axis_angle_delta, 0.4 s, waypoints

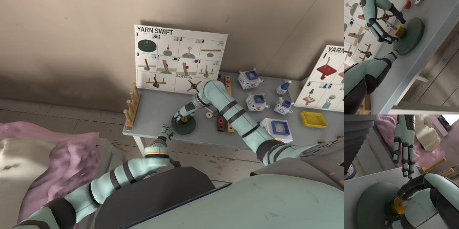R 396 -203 41, 0 1 -100, 10 100 1, 45, tips 13 10 104, 18 68 105, 3 68 105. L 322 -68 21, 7 12 -99, -86 51 0, 25, tips 46 -87 63, 22 -121 81, 4 -129 85. Base. Camera 111 -17 671, 45 -20 -87, -33 -94 4

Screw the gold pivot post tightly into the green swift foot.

right position: 0.1 0.0 0.0; rotation: -0.02 0.00 1.00 6.1; gripper: 4.3; thumb: 0.0 0.2 0.0; index: 0.0 0.0 0.0; middle: 0.0 0.0 0.0
left position: 0.0 0.0 -0.1; rotation: -0.05 0.58 0.81 0.4; gripper: 2.5; index: 0.0 -0.1 -0.1; middle: 0.0 0.0 0.0
base: 0.0 0.0 0.0
